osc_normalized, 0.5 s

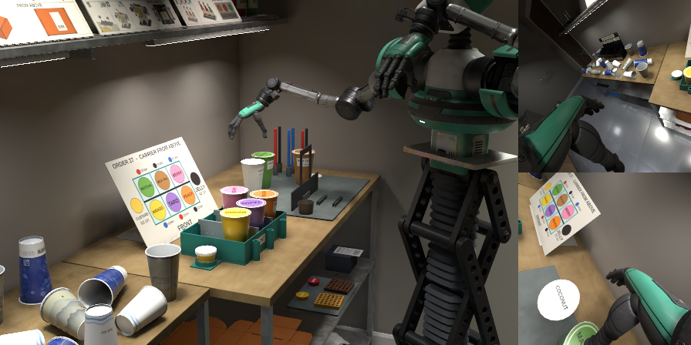R 227 -801 224, 2 0 -100, 93 -37 2, 96, tips 15 -17 120, 21 111 122, 4 111 123, -13 112 119, -28 107 100. L 412 178 530, 0 0 -100, -100 0 0, 96, tips 15 12 123, 21 -106 124, 4 -106 125, -13 -107 122, -28 -104 102. Base. Camera 1519 1323 754, -52 -82 -26, -84 54 -1

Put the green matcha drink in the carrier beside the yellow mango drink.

[-0.368, -0.015, -0.296, 0.004, -0.003, -0.013, -1.00, 0.000, 0.000, 0.000, 0.000, 0.000, 0.000, 0.000, 0.000, 0.000, 0.000, 0.000, 0.000, 0.000, 0.000, 0.000, 0.000, 0.000, 0.000, 0.000, 0.000, 0.000, -1.00, 0.000, 0.000, 0.000, 0.000, 0.000, 0.000, 0.000, 0.000, 0.000, 0.000, 0.000, 0.000, 0.000, 0.000, 0.000, 0.000, 0.000, 0.000]
